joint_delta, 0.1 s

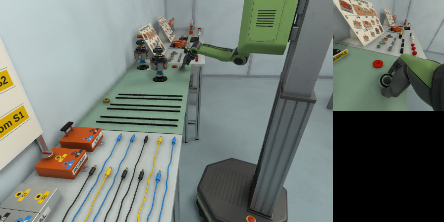R joints 11 30 89 -66 86, 570 -429 826, 45 14 -88, 29 -96 0, 30, tips 15 15 124, 15 76 125, 6 44 65, -10 41 58. Torso joints 706. Base. Camera 16 907 1303, 40 -76 -51, -90 -44 -4

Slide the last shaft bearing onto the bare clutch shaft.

R521505559423494485t501522496i502480496m500500498r500500500 B500500500
